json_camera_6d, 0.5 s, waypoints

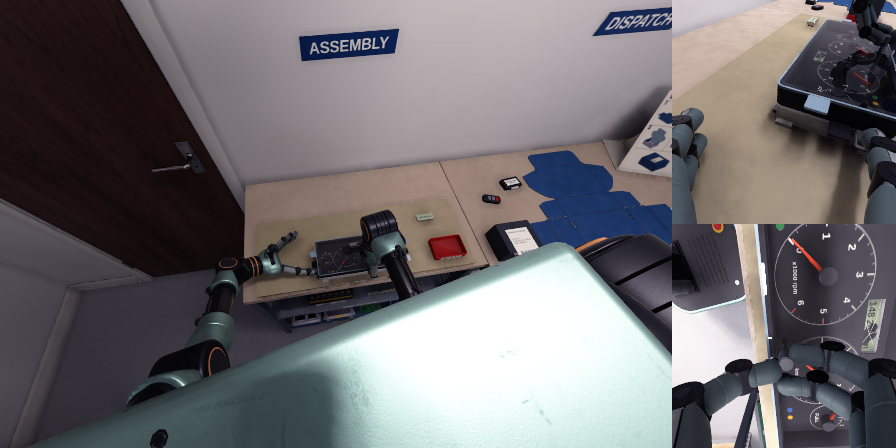R 102 124 805, 1 50 87, -16 -85 49, 0, tips 0 -10 129, 12 12 132, -12 2 128. L -112 97 849, 79 -17 58, 49 75 -45, 126, tips 0 75 146, 12 -74 147, -12 -74 147. Base. Head -20 60. Camera 828, 0 -50 -87
{"right": {"position": [0.102, 0.124, 0.805], "rotation": [-0.987, 0.139, -0.074, -0.158, -0.855, 0.495], "gripper": 0.000, "thumb": [0.000, -0.010, 0.129], "index": [0.012, 0.012, 0.132], "middle": [-0.012, 0.002, 0.128]}, "left": {"position": [-0.112, 0.097, 0.849], "rotation": [0.358, -0.644, -0.676, 0.492, 0.746, -0.449], "gripper": 0.126, "thumb": [0.000, 0.075, 0.146], "index": [0.012, -0.074, 0.147], "middle": [-0.012, -0.074, 0.147]}, "base": [0.000, 0.000, 0.000], "head": [-0.350, 1.046]}

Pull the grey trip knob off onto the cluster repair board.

{"right": {"position": [0.110, 0.117, 0.796], "rotation": [-0.988, 0.139, -0.074, -0.158, -0.854, 0.495], "gripper": 0.000, "thumb": [0.000, -0.006, 0.127], "index": [0.012, 0.003, 0.127], "middle": [-0.012, 0.003, 0.128]}, "left": {"position": [-0.112, 0.099, 0.851], "rotation": [0.370, -0.634, -0.679, 0.491, 0.754, -0.436], "gripper": 0.126, "thumb": [0.000, 0.074, 0.146], "index": [0.012, -0.074, 0.147], "middle": [-0.012, -0.074, 0.147]}, "base": [0.000, 0.000, 0.000], "head": [-0.349, 1.046]}
